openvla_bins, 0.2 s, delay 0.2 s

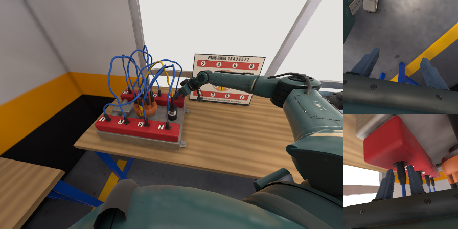R 31 -121 691, -59 25 77, -55 58 -61, 27. L -361 678 477, 1 73 68, -94 24 -23, 82. Base. Head -20 43. Camera 1317, 0 -73 -68

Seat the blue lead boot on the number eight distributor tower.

139 123 113 128 128 128 62 130 83 124 130 131 129 62 128 128 128 128 128
